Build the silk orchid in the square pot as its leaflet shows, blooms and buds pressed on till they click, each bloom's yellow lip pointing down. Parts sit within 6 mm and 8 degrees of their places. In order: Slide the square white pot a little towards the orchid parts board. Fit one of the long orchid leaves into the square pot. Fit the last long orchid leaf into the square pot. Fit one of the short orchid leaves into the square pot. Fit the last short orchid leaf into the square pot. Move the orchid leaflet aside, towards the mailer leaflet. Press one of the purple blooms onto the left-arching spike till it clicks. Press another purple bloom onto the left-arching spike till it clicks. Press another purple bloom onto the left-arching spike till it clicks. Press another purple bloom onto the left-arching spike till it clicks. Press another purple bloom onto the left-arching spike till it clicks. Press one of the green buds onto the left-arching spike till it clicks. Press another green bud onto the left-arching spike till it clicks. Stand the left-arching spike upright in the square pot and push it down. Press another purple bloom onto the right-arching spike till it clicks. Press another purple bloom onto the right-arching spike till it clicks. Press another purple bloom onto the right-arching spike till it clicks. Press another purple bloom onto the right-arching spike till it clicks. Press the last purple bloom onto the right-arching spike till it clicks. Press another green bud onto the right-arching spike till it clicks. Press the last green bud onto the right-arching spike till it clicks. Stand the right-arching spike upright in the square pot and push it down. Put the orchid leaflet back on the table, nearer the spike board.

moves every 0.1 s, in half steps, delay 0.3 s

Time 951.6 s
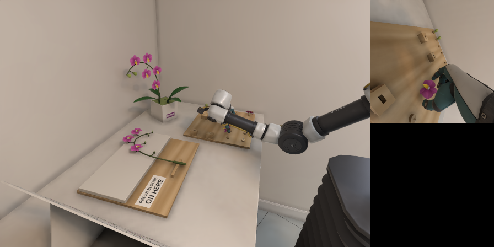C528 R558626480538592500505498600035t515512624i515581626m506544574r490540566l478539559e603598410

Rt500501500i500498500
Rm500500499r500500499l501500499
Rm500500498
Rt500503500i500498500r500500498l500500498
hold
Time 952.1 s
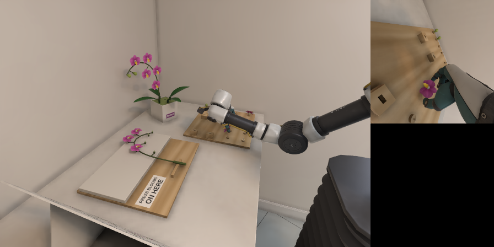C528 R558626480538592500505498600034t515513625i515580626m506544574r490540565l479539559e603598410

Rm500500499
hold
R502492498
R502482498i501497499
R502474498498494502500
R504468498492482507500
R506472498489472511500
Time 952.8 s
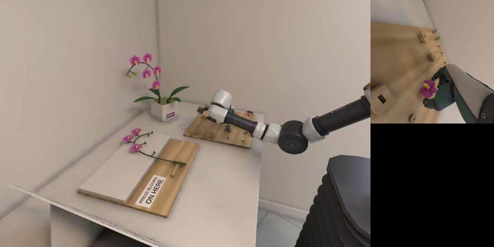C528 R558625480538592500505498600033t515513625i515580626m506544571r490540564l478539557e603598410

R506478500487466513500
R506484500487464515500
R506488500487464515500
R506488498487464513500
R504490498485464513500
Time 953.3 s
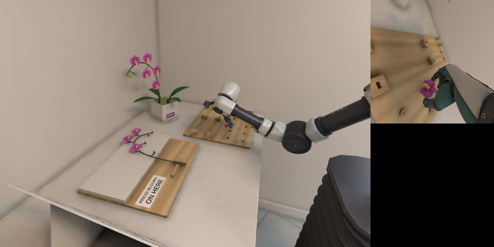C528 R559620480530595499483506598033t515513625i515580625m506544571r490540564l478539557e611601414

R504490500485464513500
R506492500487464515500
R506492500487464515500
R506494500487464515500
R504494500485464513500
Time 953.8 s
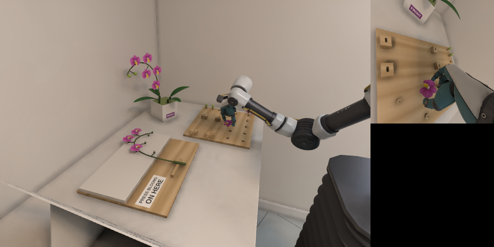C528 R559619481520598496452513587033t515513625i515580625m506544571r490540564l478539557e624601423

R504494500485464513500
R504494500485464515500
R506496502487464515500
R506496502487464515500
R506496502485464515500
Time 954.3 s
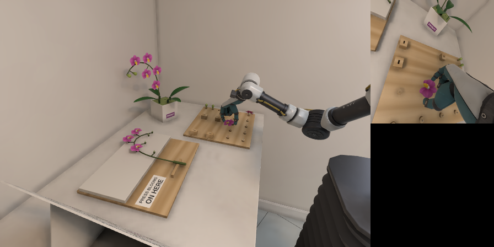C528 R560619481510599488424515564033t515513625i515580625m506544571r490540564l478539557e639594434

R504498502485466515500
R504498502487466513500
R504498502487466513500
R504498502487464515500
R504500502485464515500
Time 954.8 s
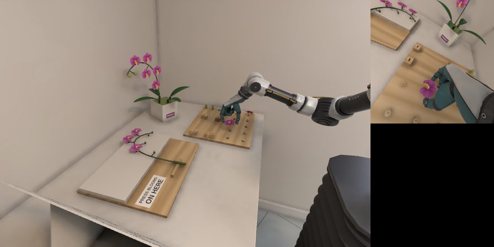C528 R561619481504598480409512539033t515513625i515580625m506544571r490540564l478539557e649585442

R504500502485464515500
R504500500487464513500
R504502500487464513500
R502504500487466513500
R502504500489470511500
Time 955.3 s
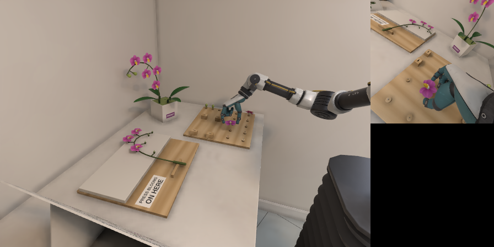C528 R562619481501595469400503509033t515513625i515580625m506544571r490540564l478539557e647580445

R502506498491476509500
R504506498494482506500
R504506498496490504500
hold
hold
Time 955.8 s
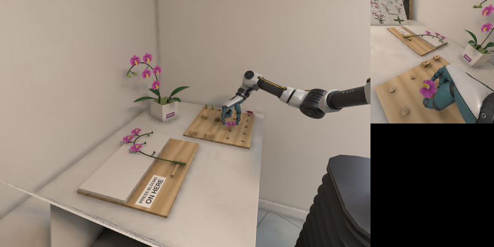C528 R562622482500592460401494485033t515513625i515580625m506544571r490540564l478539557e636579445

hold
R500500496500500498500
R500506496500500496500
R500510496
R502510496500500498500
R504508498
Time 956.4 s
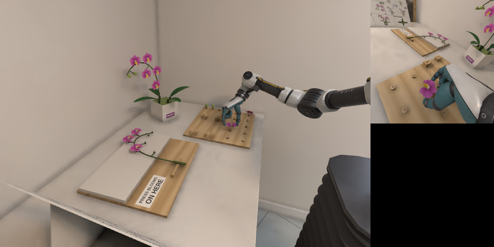C528 R562623482501591459402494484033t515513625i515580625m506544571r490540564l478539557e633579445

R502506498
R502502498
R502500496
hold
hold
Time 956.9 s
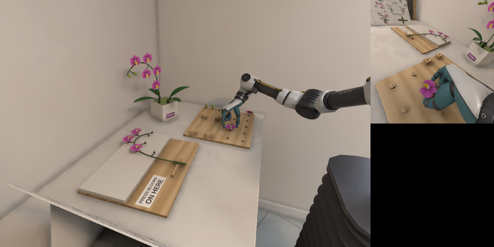C528 R562626482502591459401495484033t515513625i515580625m506544571r490540564l478539557e632580444

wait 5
Rt500501500i500499500
Rt499500500i500499500
Rt500498500i500502500
Rt500496500i500504500
Rt500495500i500505500
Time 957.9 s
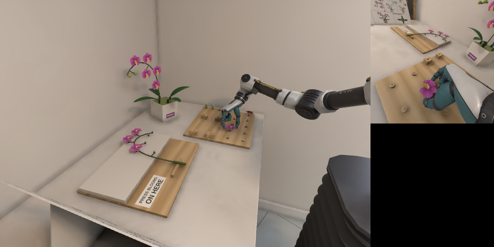C528 R562626482502591459401495484034t515513625i515580625m506544571r490540564l478539557e632580444

Rm500500501r500500501l500500501
Ri500502500m500500502
Rr500500502l501500502
R502492496m500500502
R502484496
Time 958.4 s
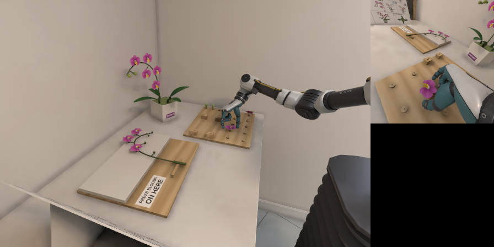C528 R562626482502591459401495484042t515507625i515585625m506544573r490540565l478539559e632580444

R504474496
R504470496
R502472496
R500478496
R500484498
R502490498
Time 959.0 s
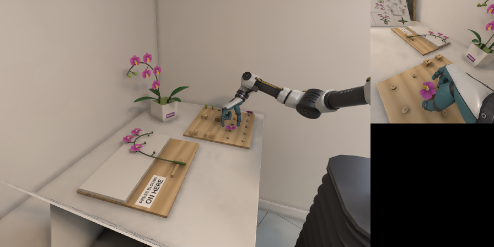C528 R562622481502591459401495484042t515507625i515585625m506544574r490540566l479539560e634579445

hold
hold
hold
R502492496502508498500t501510500i500487500
R504490496504518498500
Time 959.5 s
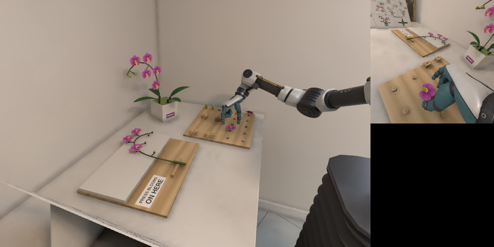C528 R562620482502591459401495484042t515507625i515585625m506544574r490540566l479539560e634578445

R506488494508530497500t500509500i499488500
R505490492510536497500t500509500i500493500
R503490490512538495500t500509500
R503492490512540495500t500509500i500495500
R501492492512540495500t500502499i500494499
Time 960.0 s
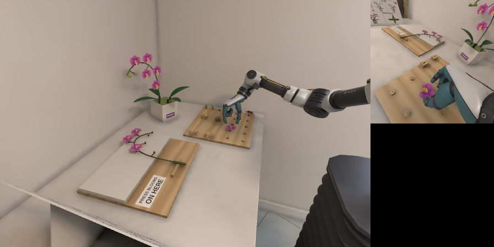C528 R562619481498593463400498501024t515518625i515571625m506544574r490540566l479539560e646579446

R503494492510540497500t500503500i500498500
R501494492510538497500t500505499i500496499
R503494490510536497500t500502500i500501500
R501494490510538495500
R501494492510538495500
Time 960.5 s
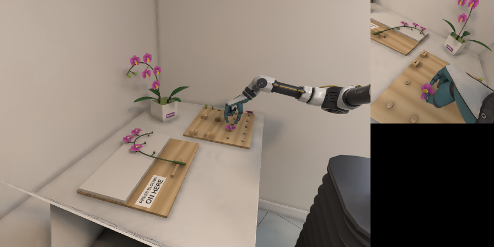C528 R563618480491596474406500533012t515527624i515566625m506544574r490540566l479539560e661575446

R499494492512540495500
R501494492512540495500
R501494490512540497500
R501496490512540495500
R499496492512540495500
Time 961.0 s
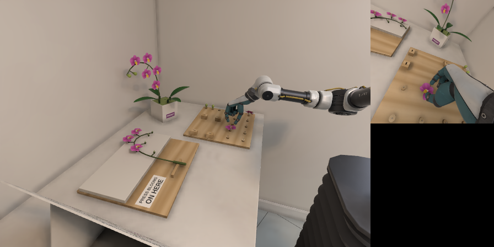C528 R563617479488598486421499562012t515528624i515566625m506544574r490540566l479539560e664579443

R499496492510540495500
R499496492512540495500
R501498492512538493500
R499498492512540493500
R499498492512540493500
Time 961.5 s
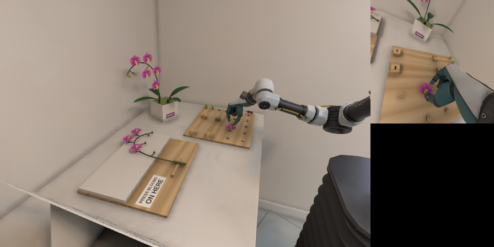C528 R563617478489599499447495584012t515528624i515566625m506544574r490540566l479539560e655596432

R499498492510534495500
R502498494508528495500
R502498496506522496500
R500498496506518496500
hold
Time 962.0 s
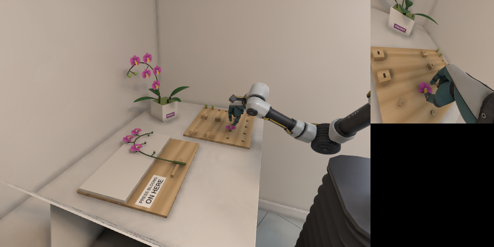C528 R563617477495599511476488596012t515528624i515566625m506544574r490540566l479539560e639607418

hold
hold
hold
hold
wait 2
R500498498
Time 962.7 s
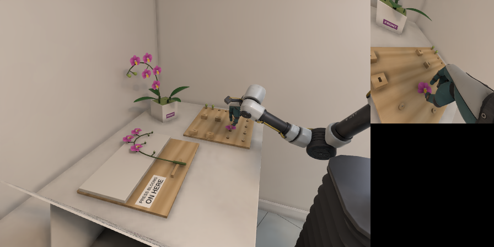C528 R563617477497599513481487597012t515528624i515566625m506544574r490540566l479539560e634608415

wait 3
R500508498
R500518498
R500526500
R500524500
R500520500500502500500
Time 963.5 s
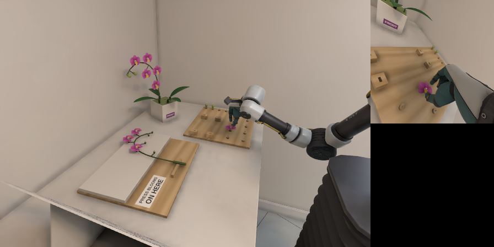C528 R563620477497599513481487597012t515528624i515566625m506544574r490540566l479539560e635609414

R500514500
hold
hold
hold
Rt500505500i500497500
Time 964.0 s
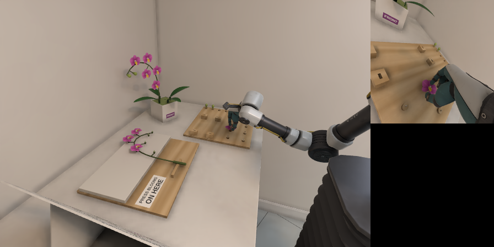C528 R563625478497599513482487598012t515528624i515566625m506544574r490540566l479539560e635610413

hold
hold
Rt500504500i500497500
Rt500504500i500497500
Rt500504500i500497500
Rt500502499
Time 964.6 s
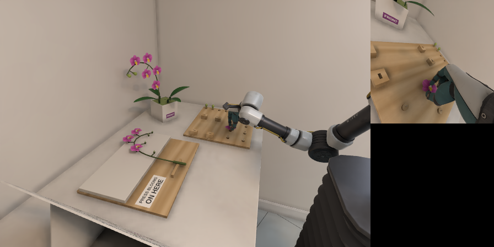C528 R563624478497599513482487598006t515532624i516564625m506544574r490540566l479539560e635610413

Rt500503499i500497499m500500497r500500498l500500498
Rt500505499i501494499r500500497
Rt500505499m500500497l500500497
Rm500500497r500500497
hold
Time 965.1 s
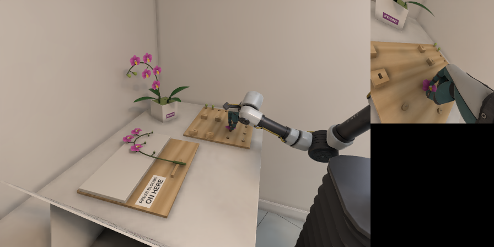C528 R563624478497599513482487598004t515534624i515563625m506544573r490540565l479539559e635610413

Rm500500498r500501498l500501498
hold
R502494498
R502484498
R492466501500494502500
R474444504502486502500
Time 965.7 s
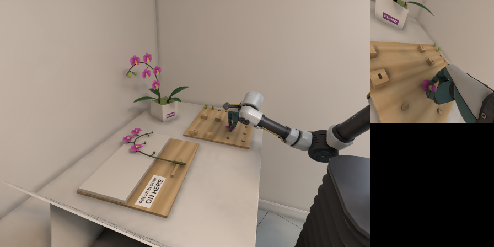C528 R563624478497599513482487598004t515534625i516562626m507544569r490541560l478540555e635609413

R455440509502476502500
R439450514504468502500
R431464519504462502500
R429472519504460502500
R429478519504460504500
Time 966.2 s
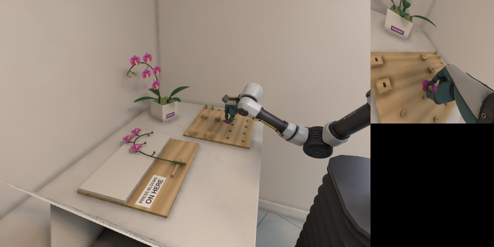C528 R555614480494599513469486594004t515534625i516562626m507544569r490541560l478540555e629606417

R429482517504460504500
R429488517504460504500
R429490517504460504500
R433494517504464504500
R441496514504468504500
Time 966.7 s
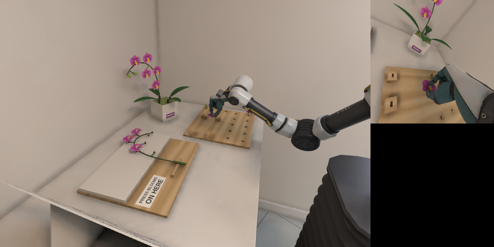C528 R537610485488598513439483578004t515534625i516562626m507544569r490541560l478540555e619600421

R453500511502474504500
R467504508502480502500
R480506503502488502500
hold
hold
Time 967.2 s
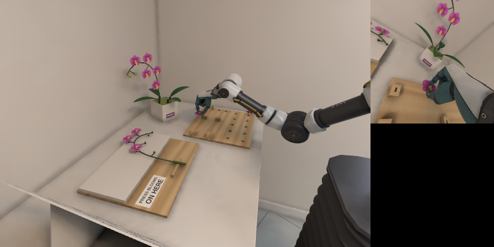C528 R523610489483598511422480560004t515534625i516562626m507544569r490541560l478540555e610594423

hold
R502496498
B500500501
B502500509
B505500524
B508500541
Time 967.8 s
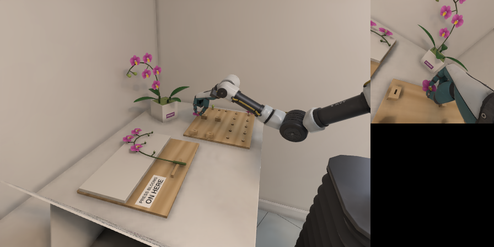C528 R522611489482598512421479558004t515534625i516562626m507544569r490541560l478540555e610593423

B511500555
B513500565
B514500569
B514500567
B512500559
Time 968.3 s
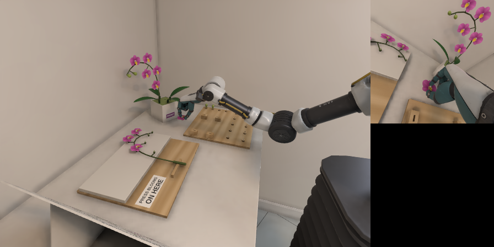C528 R494611471481598509413479545003t515534625i516562626m507544569r490541560l478540555e591593419

B509500547
B506500530
B503500514
hold
hold
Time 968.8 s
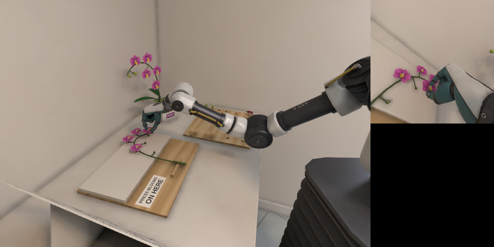C528 R464611442480598505406479527003t515534625i516562626m507544569r490541560l478540555e570594410

hold
hold
hold
R502512494501502504500
R502526492502504509500
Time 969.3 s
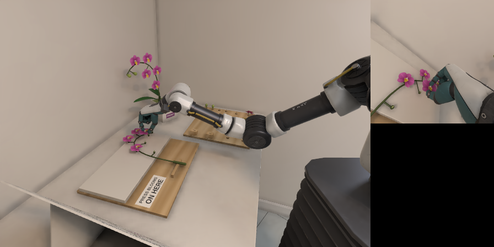C528 R464611442480598505406479527003t515534625i516562626m507544569r490541560l478540555e569593410

R504534493
R501522496503502505500
R501516496
R501510496
R502508499
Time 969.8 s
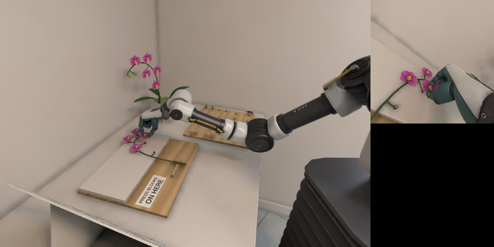C528 R463617441476597506407475528003t515534625i516562626m507544569r490541560l478540555e572597409

R502508499
R502512499
R502516499
hold
hold
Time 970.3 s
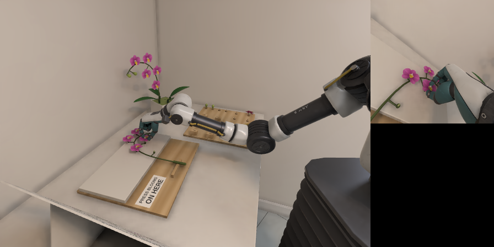C528 R463619441475597507408474528003t515535624i516562626m507544569r490541560l478540555e572597408

R502510499
R502510499
hold
R502512499
R502518499
